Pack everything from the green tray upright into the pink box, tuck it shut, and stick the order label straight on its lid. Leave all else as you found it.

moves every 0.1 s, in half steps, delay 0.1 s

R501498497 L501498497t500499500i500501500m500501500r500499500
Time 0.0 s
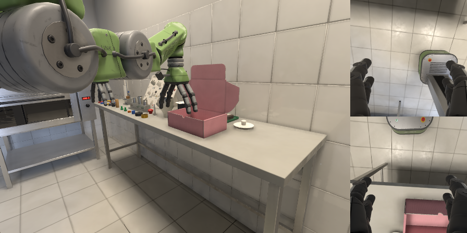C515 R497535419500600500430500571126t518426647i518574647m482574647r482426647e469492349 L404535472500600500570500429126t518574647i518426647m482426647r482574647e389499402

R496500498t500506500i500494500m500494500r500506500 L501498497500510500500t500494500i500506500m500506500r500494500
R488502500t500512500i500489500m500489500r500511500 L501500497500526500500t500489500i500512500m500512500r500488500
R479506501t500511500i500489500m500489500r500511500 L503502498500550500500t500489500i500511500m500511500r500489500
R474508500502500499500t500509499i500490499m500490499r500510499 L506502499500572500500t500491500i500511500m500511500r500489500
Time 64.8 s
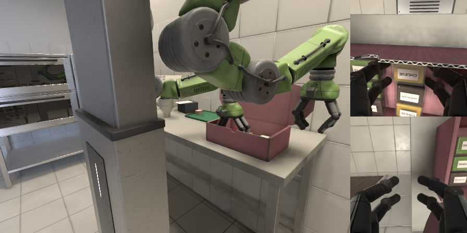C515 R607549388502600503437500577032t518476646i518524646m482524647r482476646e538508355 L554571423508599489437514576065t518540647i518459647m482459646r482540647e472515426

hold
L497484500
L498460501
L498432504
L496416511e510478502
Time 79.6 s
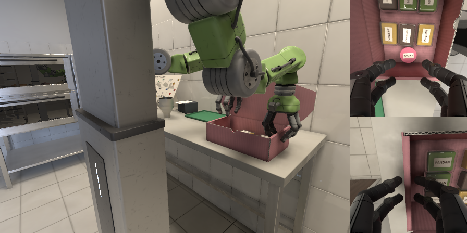C515 R587560399503600503437500577017t518483646i518516646m482515647r482483646e526503348 L553546441496600505423500436045t519531647i518469647m482469646r482531646e480492428

Rt500504500i500495500m500495500r500504500
R494498508t500504500i500495500m500495500r500504500
R486498520t500504500i500495500m500494500r500504500
R479498531t500499500i500495500m500500499r500500501
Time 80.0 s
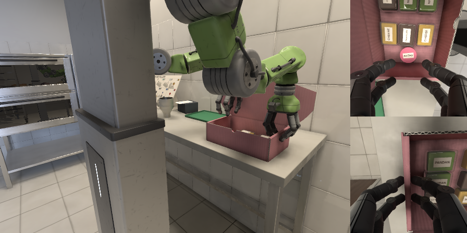C515 R586560400503600503437500577008t518487647i518511647m482510647r482486647e526503349 L553546441496600505423500436045t519531647i518469647m482469646r482531646e480492428

R476500536t500502499i500498499m500497498r500503499
R477500535t500508497i500492496m500490496r500511496
R481500527500498500500t500514494i500486492m500483492r500519491
R487498516t500516493i500483491m500480490r500521490
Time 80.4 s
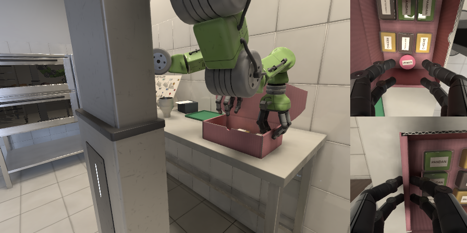C515 R583560407503600502437500577006t518487647i518508646m482508646r482487647e528504350 L553546441496600505423500436045t519531647i518469647m482469646r482531646e480492428

R492498506i500483491
Rt500514494
hold
hold
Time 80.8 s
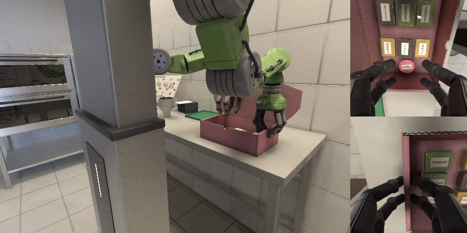C515 R581560408503600502436500577004t518488646i518508646m482508646r482488646e528504350 L553546441496600505423500436045t519531647i518469647m482469646r482531646e480492428

B500503500
B499513500
B498526500
B498538500
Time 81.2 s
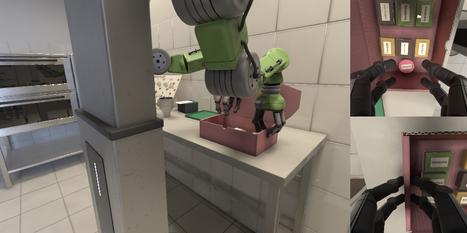C515 R579561411503600503436499577004t518488646i518508646m482508646r482488646e524504354 L551546443495600506423500436045t519531647i518469647m482469646r482531646e476492431

B497548501
B497557501
B496562501
B497563500
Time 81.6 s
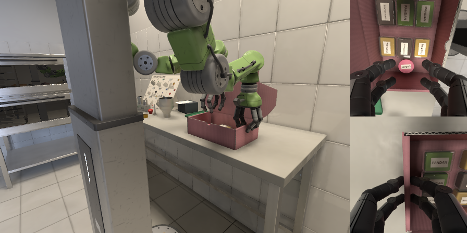C515 R563560428503600502436500577004t518488646i518508646m482508646r482488646e509504370 L534546461496600505423500436045t519531647i518469647m482469646r482531646e461492447

B496561500
B497558500
B497551501
B498541501
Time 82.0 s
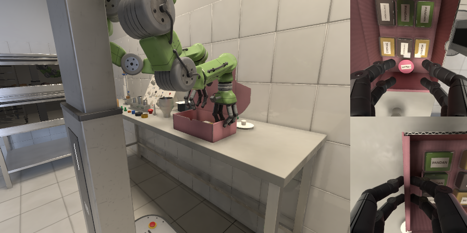C515 R546560446503600502436500577004t518488646i518508646m482508646r482488646e493504388 L518546479496600505423500436045t519531647i518469647m482469646r482531646e445492465

B498530500
B499517500
hold
hold
